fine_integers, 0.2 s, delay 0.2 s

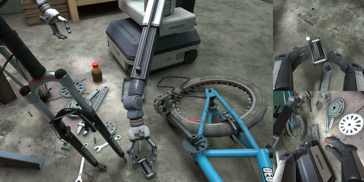R 591 72 341, -39 60 -70, 60 -40 -69, 34, tips 0 -26 146, 12 25 146, -12 25 146. L 466 791 49, 10 63 -77, 97 -25 -7, 56, tips 0 37 145, 12 -36 146, -12 -35 146. Camera 681 1176 821, -32 -68 -66, -90 43 0
59106,7241,34129,-21275,-9853,1384,3357,0,-2590,14560,1151,2477,14628,-1152,2477,14628,46637,79094,4891,-20573,-15541,-6754,5553,0,3711,14530,1151,-3554,14632,-1152,-3549,14634

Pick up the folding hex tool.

59105,7235,34124,-21274,-9853,1384,3364,0,-2620,14568,1151,2489,14622,-1151,2489,14622,46626,79184,4233,-20563,-15509,-6723,5476,0,3611,14530,1152,-3516,14632,-1152,-3516,14636
